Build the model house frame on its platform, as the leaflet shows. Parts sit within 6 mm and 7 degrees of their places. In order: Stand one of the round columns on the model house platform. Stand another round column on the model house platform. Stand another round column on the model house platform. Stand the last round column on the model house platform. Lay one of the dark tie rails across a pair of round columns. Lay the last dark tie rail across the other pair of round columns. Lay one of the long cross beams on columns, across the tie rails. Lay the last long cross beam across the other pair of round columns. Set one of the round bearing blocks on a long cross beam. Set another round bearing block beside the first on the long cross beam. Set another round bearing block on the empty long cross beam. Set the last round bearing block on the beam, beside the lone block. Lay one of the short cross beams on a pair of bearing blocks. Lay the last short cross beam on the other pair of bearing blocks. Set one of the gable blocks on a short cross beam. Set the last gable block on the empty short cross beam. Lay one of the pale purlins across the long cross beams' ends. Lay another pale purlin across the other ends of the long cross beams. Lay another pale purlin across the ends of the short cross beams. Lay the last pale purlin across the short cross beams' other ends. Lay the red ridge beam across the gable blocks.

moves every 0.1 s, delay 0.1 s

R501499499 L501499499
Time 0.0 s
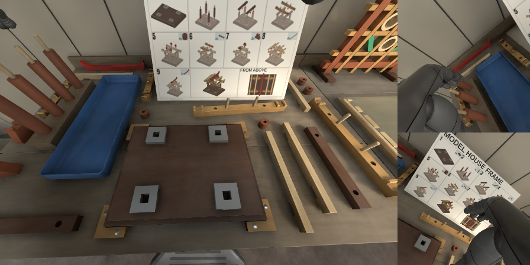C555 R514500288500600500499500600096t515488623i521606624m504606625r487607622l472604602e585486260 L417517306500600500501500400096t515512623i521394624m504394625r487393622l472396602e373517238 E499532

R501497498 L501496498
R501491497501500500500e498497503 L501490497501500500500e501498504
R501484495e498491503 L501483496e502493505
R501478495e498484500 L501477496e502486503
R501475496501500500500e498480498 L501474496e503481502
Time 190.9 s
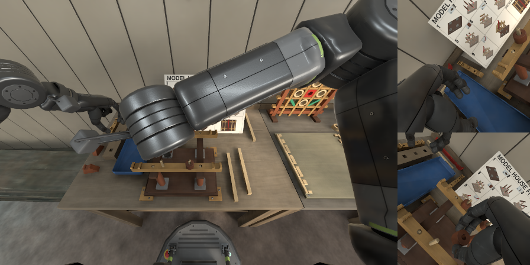C549 R476576301500600500474500597019t515529624i524562625m506562626r490542557l478542551e558513303 L427580329500600499458499409039t515480625i524427625m507426625r490459566l479461560e366551252 E500545

R492508493i500495499l500500501
R499505498r500500501
Rt500508498i499496499
hold
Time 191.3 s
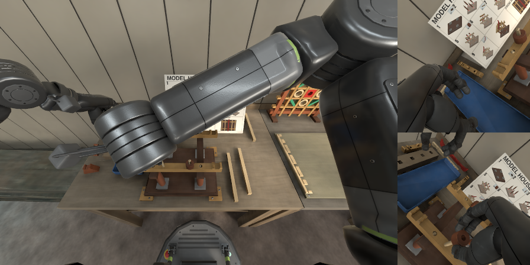C549 R472578298500600500474500597019t515528625i524561626m506562626r490542557l478542552e551512303 L427580329500600499458499409039t515480625i524427625m507426625r490459566l479461560e366551252 E500545

hold
hold
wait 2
R502499500
hold
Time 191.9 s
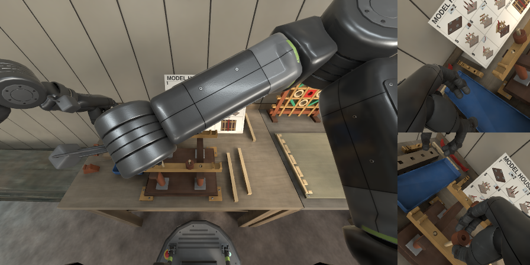C549 R472578298500600500474500597019t515528625i524562626m506562626r490542558l478542552e551513303 L427580329500600499458499409039t515480625i524427625m507426625r490459566l479461560e366551252 E500545

hold
hold
R501504499501500498500
R501509499502500496500
R501511499
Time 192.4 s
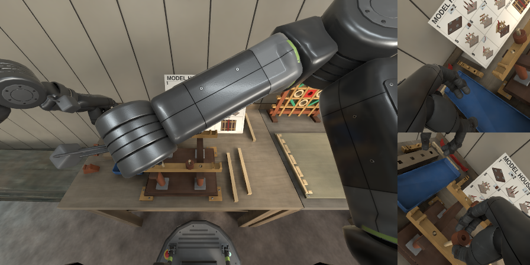C549 R472579298501600500474500597019t515528625i524562626m506562626r490542558l478542552e550513303 L427580329500600499458499409039t515480625i524427625m507426625r490459566l479461560e366551252 E500545

R501509499501500498500e494511505
R502507499e497515507
R502505499e497514506
R501502500e497508503
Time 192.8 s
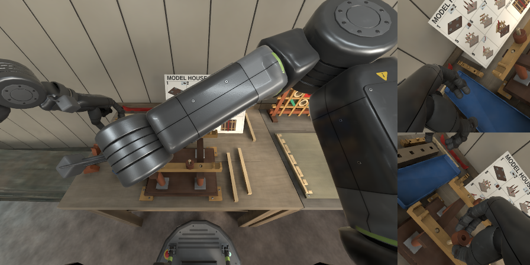C549 R472583298504600502474500596019t515528625i524562626m506562626r490542558l478542552e548516304 L427580329500600499458499409039t515480625i524427625m507426625r490459566l479461560e366551252 E500545

hold
Rt502508498m500496498r500500501l501499501
hold
hold
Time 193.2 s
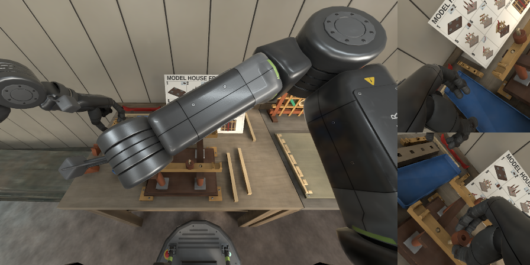C549 R472583298504600502474499596019t515528625i524562626m506562626r490542558l478541553e548518305 L427580329500600499458499409039t515480625i524427625m507426625r490459566l479461560e366551252 E500545

R502504499500500501500
R502508499500500502500
R502511499
R501510500e498513505
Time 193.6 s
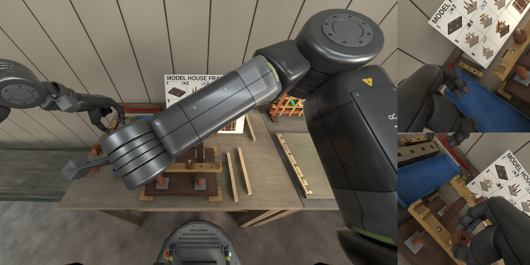C549 R472585298503600502474499596019t516528625i524562626m506561625r490542559l478541553e548519306 L427580329500600499458499409039t515480625i524427625m507426625r490459566l479461560e366551252 E500545

R501509499e497517506
R501509499e497518506
R501507499e498512504
R501505499t499508498m500497499
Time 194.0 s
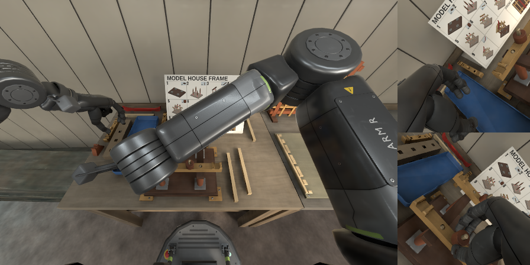C549 R472589298503600502474499596019t516528625i524562626m506561625r490542559l478541553e547525308 L427580330500600499458499409039t515480625i524427625m507426625r490459566l479461560e366551252 E500545

R501503499
hold
hold
Rt501509498m500496498
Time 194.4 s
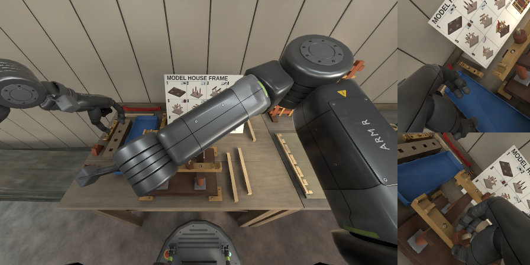C549 R472591298503600502474499596019t515528625i524562626m506562626r490542559l478541553e547526308 L427579329500600499458499409039t515480625i524427625m507426625r490459566l479461560e366551252 E500545

Rt501510498i499495499r500500499l500500499
Rt500505499i500498499m500498499 L503503504500499500500t500494500i500505500m499505500
Rt499500500i500500499m500500501r500500501l500500501 L505508513500498500500
Rt500499500i500501500m500501500r500500501l500500501 L509516524500496500500t500494500i500505500m500505500
Rt500498500i500502500m500502500 L512523534500494500500t500498500i499500500m500501500
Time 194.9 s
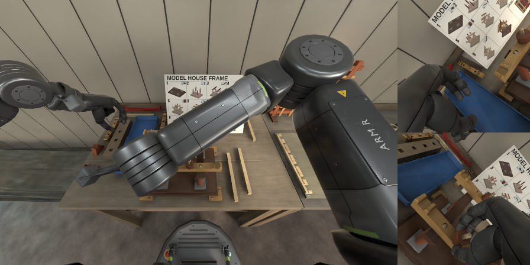C549 R472591298503600502474499596020t515527625i524563625m506563626r490542559l478541553e547526308 L428582333500600499459499409029t515475625i524431625m506431625r490459566l479461560e366551254 E500545

Rt500498500 L515528541500491500500t500494498i499502499m500503499r500500499l500500499
R501499500t500497500i500503500m500503500 L515530543500490501500t500498500i500502500m500502500r500501500l500500499
Rt500493500i500509500m500509500r500500502l500500502 L516529543501489501500t500497499i500501500
Ri500509500m500509500 L516530543501489500500t500495499i500502500m500502499r500500498l500499498
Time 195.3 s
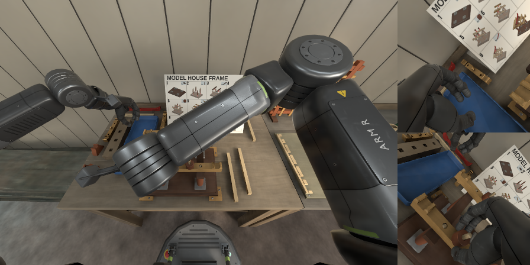C549 R472591298503600502474499596026t514524625i524566625m506565626r490542559l478541554e547526308 L433593348500600498470498405023t515471624i524434625m506433625r490460566l479461559e372556267 E500545

Rt501497500l500500503 L515529542501489500500t500501500i500501500m500501500r500500501l500500501e524510534
Rr500500502 L514529542501490500500r500500501l500500501e525512531
L513524537502492501500e524511527
Rr500500502l501500501 L511520530501495500500e521511521
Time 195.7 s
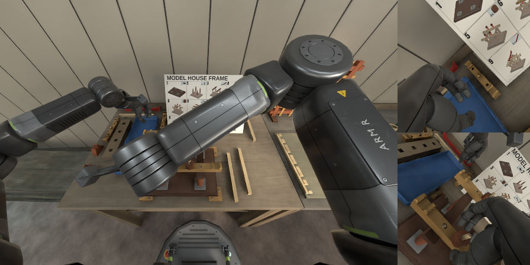C549 R472591298503600502474499596038t515520625i524574625m506573626r490542562l478541557e547526308 L439605365500600499483499401022t515471624i524435625m506434625r490460566l479461559e381561281 E500545

Rr500500502l501500501 L507512519501497500500
L504505508
R501493499r500500502l500499501
R501483499r500499501
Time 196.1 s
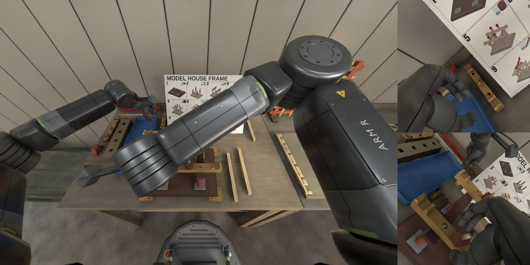C549 R472591298503600502474499596038t515520625i524574625m506573626r490542564l478541558e547526308 L441610372500600499487499401022t515472624i524435625m506434625r490460566l479461560e387564287 E500545

R508477502r500499501
R519478506r500499501l501500501
R533481512l501500501 L501499500
R545481517
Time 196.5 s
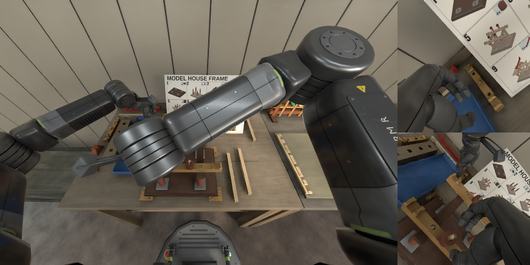C549 R476583300503600502474499596038t515520625i524574625m506573626r490541565l479540559e552523307 L441610372500600500487500401022t515472624i524435625m506434625r490460566l479461560e388564287 E500545

R552482519499499500500
R555484521499497500500l500499500e572500487
R556488521499496500500
R556492522500496501500
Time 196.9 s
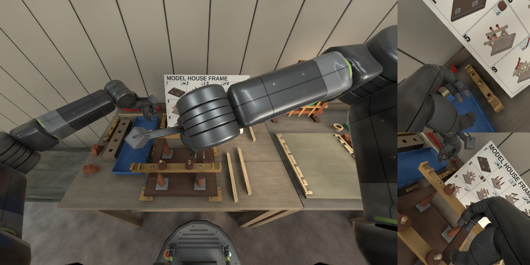C549 R496577308502600501471500596038t515520625i524574625m506573626r490540566l479539559e575523305 L441610372500600499487500401022t515472624i524435625m506434625r490460566l479461560e387564287 E500545

R557496522500497501500
R557500521500496500500
R558502519500496500500
R559503517500496500500e557520455
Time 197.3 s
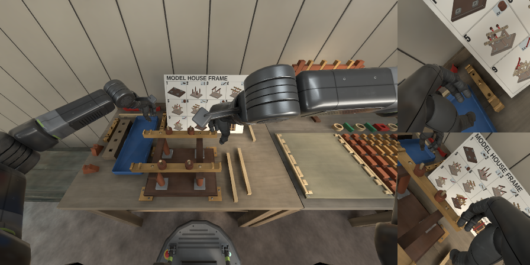C549 R518576317501600501466500594038t515520625i524574625m506573626r490540566l479539559e602529294 L441610372500600500487500401022t515472624i524435625m506434625r490460566l479461560e387564287 E500545

R559502514499496501500
R559501513499496501500
R560502512500496500500
R560504512500497500500
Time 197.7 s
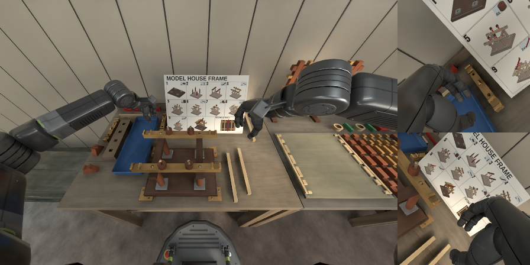C549 R540577323500600500461500592038t515520625i524574625m506573626r490540566l479539559e622537276 L441610372500600500487500401022t515472624i524435625m506434625r490460566l479461560e387564287 E500545

R559505512500497500500
R558506512
R552504511
R541502509
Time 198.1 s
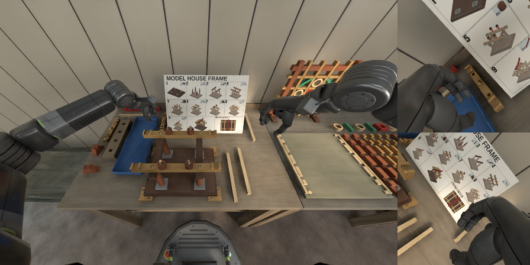C549 R564580328499600499458500591038t515520625i524574625m506573626r490540566l479539559e633545258 L441610372500600500487500401022t515472624i524435625m506434625r490460566l479461560e387564287 E500545

R527500506
R513499503
hold
hold
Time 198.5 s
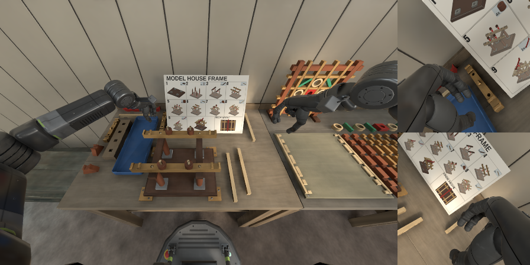C549 R573580330500600499458500591038t515520625i524574625m506573626r490540566l479539559e635547251 L441610372500600500487500401022t515472624i524435625m506434625r490460566l479461560e386564287 E500545

hold
hold
hold
R497498498
hold
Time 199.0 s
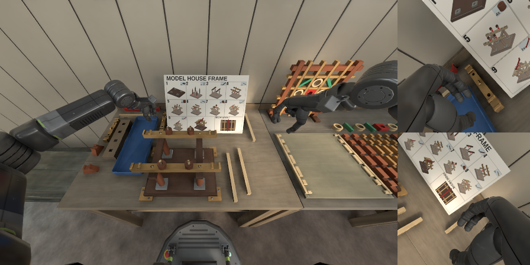C549 R573580330500600499458500591038t515520625i524574625m506573626r490540566l479539559e635547251 L441610372500600500487500401022t515472624i524435625m506434625r490460566l479461560e387564287 E500545

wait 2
Li500499500
Lt500505501i500494502m500503498
Lt500516503i498481503m499515486
Lt500525502i496473502m499523467
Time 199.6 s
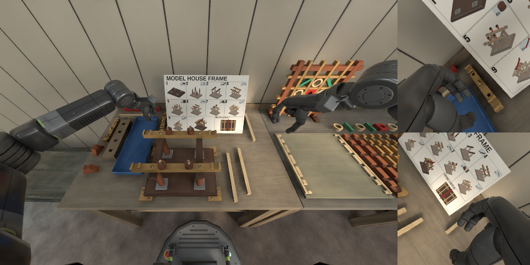C549 R573580330500600500458500591038t515520625i524574625m506573626r490540566l479539559e635546251 L441610372500600500487500401024t515473624i524433626m506435625r490460566l479461560e387564287 E500545

Lt500533498i496470497m500517457
Lt500525496i495482496m501507469
Lt500515497i495489496
Lt500506498m500500495
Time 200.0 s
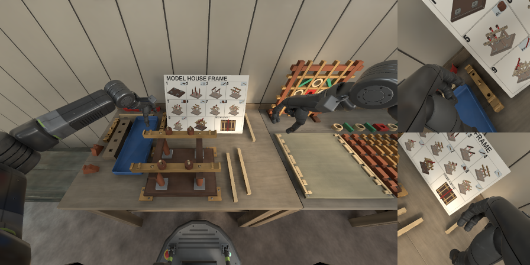C549 R573580330500600500458500591038t515520625i524574625m506573626r490540566l479539559e635546251 L441610372500600500487500401061t515506625i519402626m506457581r490460566l479461560e387564287 E500545

Lm500499496
Lt500501500
Lt500495501i499500500
Lt500487501i499506500
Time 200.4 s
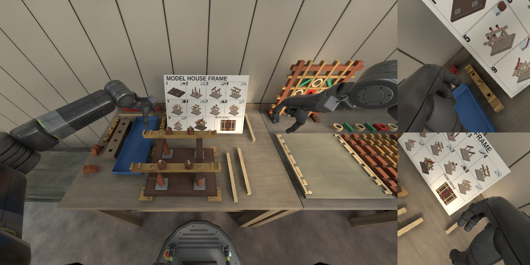C549 R573580330500600500458500591038t515520625i524574625m506573626r490540566l479539559e635546251 L441610372500600500487500401069t515512623i515399625m506456575r490460566l479461560e387564287 E500545

Lt500484501i500510500
Lt500487500i500510499
Lt500487500i500510499
Lt500487500i500512500
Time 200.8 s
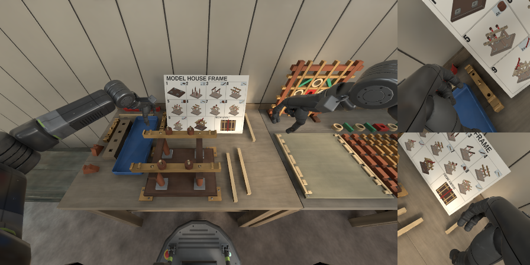C549 R573580330500600500458500591038t515520625i524574625m506573626r490540566l479539559e635546251 L441610372500600500487500401049t515496624i515409625m506456575r490460566l479461560e387564287 E500545

Lt500487500i500514500
Lt500489500i500513500
Lt500491500i500512500
Lt500492500i500510500
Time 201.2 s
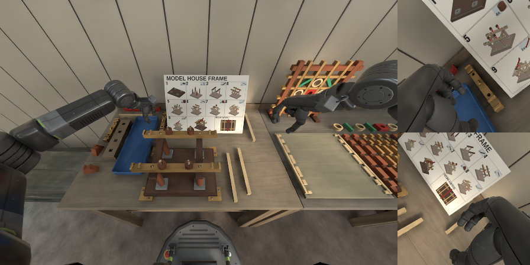C549 R573580330500600500458500591038t515520625i524574625m506573626r490540566l479539559e635546251 L441610372500600500487500401026t515481624i515425625m506456575r490460566l479461560e387564287 E500545

Lt500497500i500504500
Lt500497500i500503500
Lt501500500
Lt501496499i501506499m500500498r500499498l500500499
Lt500498500i500501500m500500499r499500500l501500500
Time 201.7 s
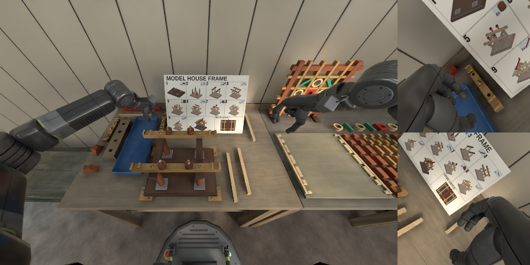C549 R573580330500600500458500591038t515520625i524574625m506573626r490540566l479539559e635546251 L441610372500600500487500401015t515474624i515433625m506456575r490460566l479461560e387564287 E500545

Lt500497499i500503499
Lt499501501i499498501m500500501r500500501l500500501
Lt500499500i500501500
Lt500495499i500505499m500500498r500499498l500500498
Lt500499500i500499500m500500501r499500500l501500500
Lt500501500m500500501r500500501
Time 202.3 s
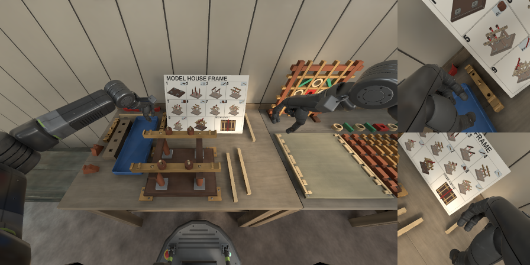C549 R573580330500600500458500591038t515520625i524574625m506573626r490540566l479539559e635546251 L441610372500600500487500401009t515471624i515437625m506457573r490460566l479461559e387564287 E500545

Lt500503501r500500501l500500501
L500500502
L501505512500498500500
L503510524500495500500
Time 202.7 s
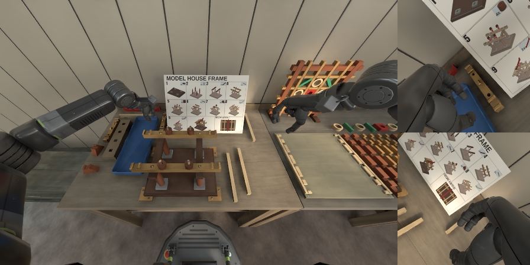C549 R573580330500600500458500591038t515520625i524574625m506573626r490540566l479539559e635546251 L441610372500600500487500401012t515472624i515434625m506457574r490460566l479461560e387564287 E500545

L505516536500492500500
L508519540501490501500
L512520536501491501500
L514520527501494500500
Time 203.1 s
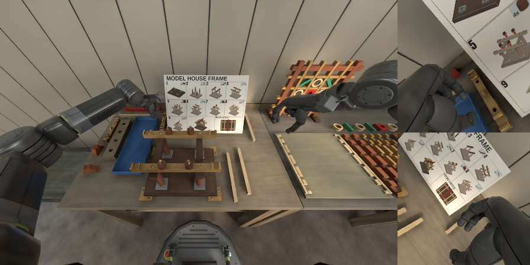C549 R573580330500600500458500591038t515520625i524574625m506573626r490540566l479539559e635546251 L443616385500600499496499400012t515472624i515434625m506457574r490460566l478461560e397567295 E500545

L510519515501497500500
L504516505
L500509500
hold
